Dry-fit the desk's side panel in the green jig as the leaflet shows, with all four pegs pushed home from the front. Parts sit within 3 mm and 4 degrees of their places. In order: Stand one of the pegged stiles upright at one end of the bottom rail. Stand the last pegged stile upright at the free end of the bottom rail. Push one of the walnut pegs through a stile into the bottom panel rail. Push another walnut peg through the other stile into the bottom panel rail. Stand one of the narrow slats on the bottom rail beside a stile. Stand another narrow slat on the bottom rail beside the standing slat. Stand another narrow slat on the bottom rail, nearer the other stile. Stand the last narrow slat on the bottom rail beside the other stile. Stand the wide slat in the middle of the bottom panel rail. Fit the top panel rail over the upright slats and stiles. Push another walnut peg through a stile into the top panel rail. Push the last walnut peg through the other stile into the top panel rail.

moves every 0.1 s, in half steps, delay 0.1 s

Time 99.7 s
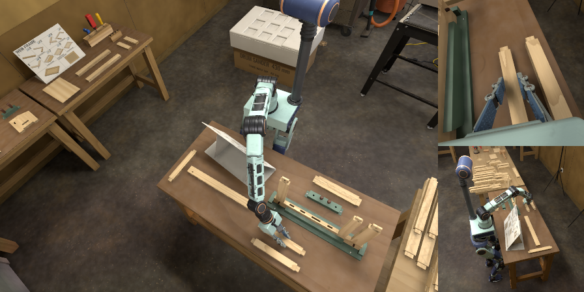C557 R544835323547582467443500418033e512720413

R506426505502498504500
R513426509503494510500
R527432516506486521500
R534444519506482527500
R527464514504488518500
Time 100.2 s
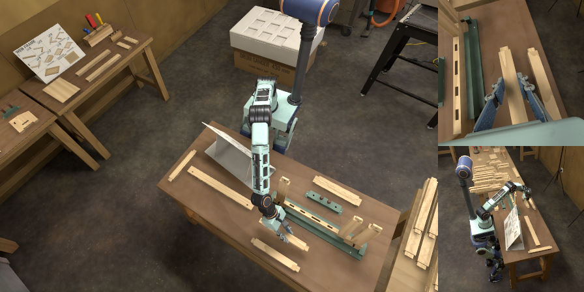C557 R546818326542586470447497415033e520705417

hold
hold
hold
R521478510501490514500
R540458522503478528500
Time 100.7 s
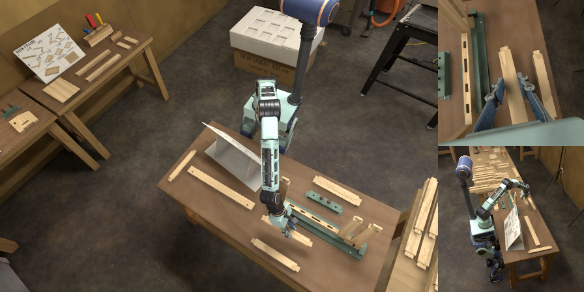C557 R549813328536589474452494413033e526701418

R552448527503474536500
R554450527503470536500
R552452527503468538500
R554454527501466538500
R556460525499466538500
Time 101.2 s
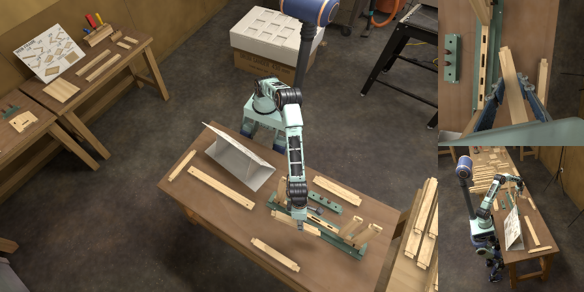C557 R562801334513597482478485404033e548693425

R552466523499466538500
R552468521497466538500
R552472521495466536500
R552476521493466535500
R553480517493466535500
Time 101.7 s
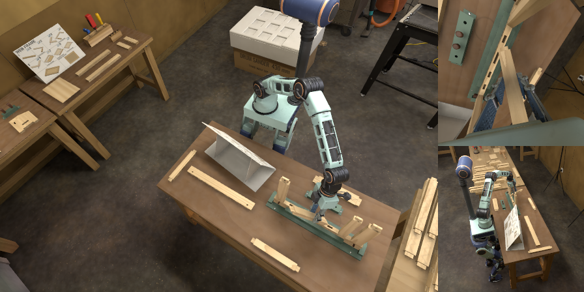C557 R576792341485596478517481403033e567690434

R553484515491466535500
R551490515489466535500
R551494513489466535500
R549496511487466535500
R549502509485468535500
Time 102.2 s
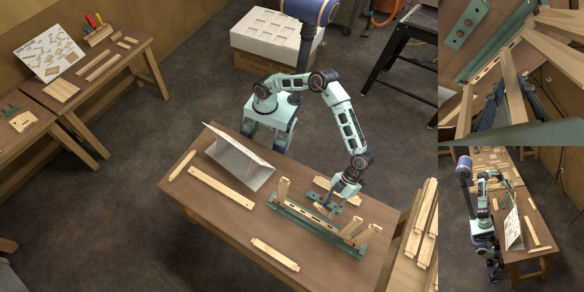C557 R590788345464585461553484417033e584691445

R550506507485468535500
R550512503485470537500
R544516498485472533500
R533520493486476525500
R519518492490484519500
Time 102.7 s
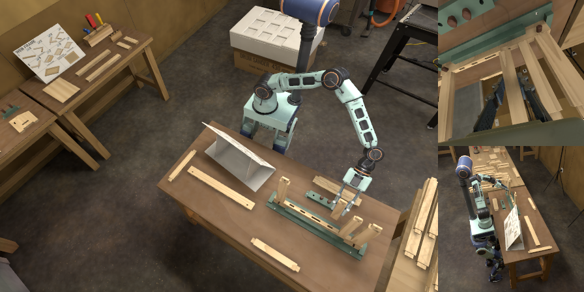C557 R603791346454564438578495437033e601701457

R507512495495492510500
hold
R500500500
R500498500500500500500
hold
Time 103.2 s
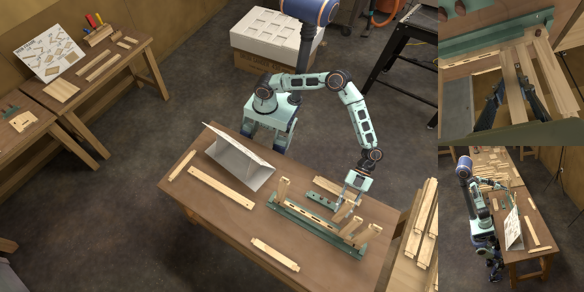C557 R605793344454557432583499444033e606706459

hold
R487502487
R474506474
R471510469502500500500
R476510476
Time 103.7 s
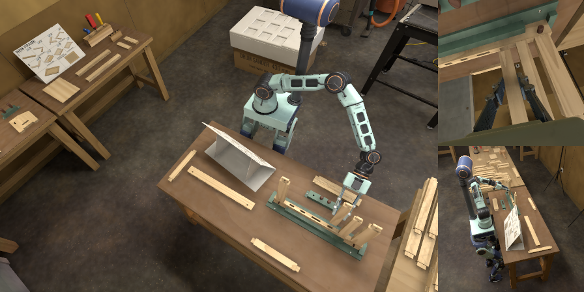C557 R601794341454557432583500444033e605707457

R489508487
hold
hold
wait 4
R500502502
R500504502
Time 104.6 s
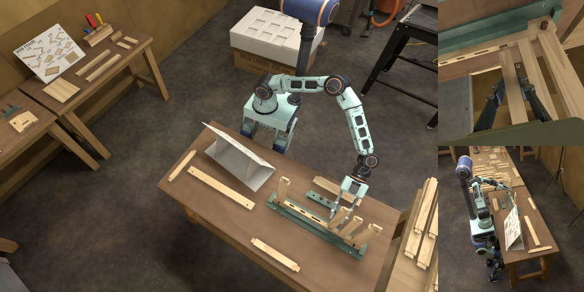C557 R599796338454558432583500444033e604708454

R502506500
R502508500
R500512500
R500512502
hold
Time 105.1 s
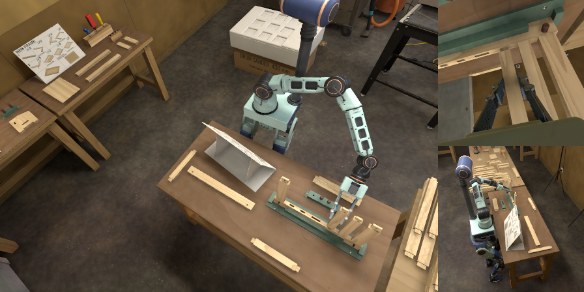C557 R599798338454558432583500444033e604710454

hold
hold
R500512500
R500522500
R500516500
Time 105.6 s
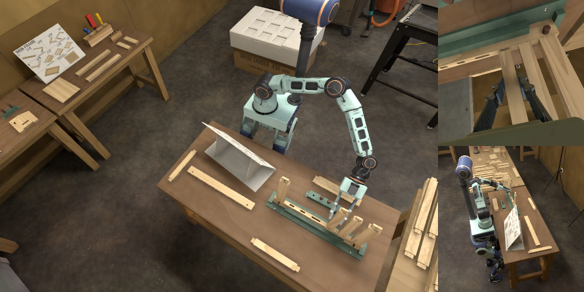C557 R599801338454558432583500444033e605711454

R500504500500500498513
hold
hold
R500500500
hold
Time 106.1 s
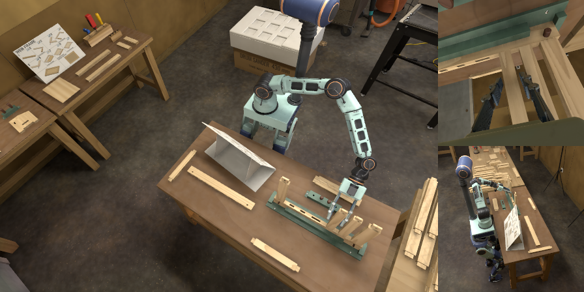C557 R599802338454558432583500444046e605712454

hold
R512484517
R523470538502502500508
R523468556504504496500
R510476567507508493500
R480488566514516483500
